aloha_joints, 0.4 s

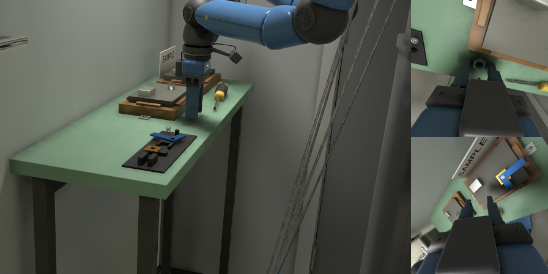R joints 42 -11 118 25 -92 7, 391 -369 135, 45 16 -88, -59 -68 -43, 35. L joints -42 7 84 0 -91 37, 377 -50 24, 0 0 -100, -8 -100 0, 43. Torso joints 820. Base. Camera 275 1188 376, 5 -95 -32, -99 -8 6
[-0.730, 0.118, 1.473, 0.000, -1.588, 0.650, 0.46, 0.732, -0.190, 2.067, 0.433, -1.613, 0.116, 0.37, 0.820, 0.000, 0.000, 0.000]

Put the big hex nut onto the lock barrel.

[-0.729, 0.121, 1.440, 0.000, -1.556, 0.650, 0.46, 0.732, -0.190, 2.067, 0.433, -1.613, 0.116, 0.37, 0.820, 0.000, 0.000, 0.000]
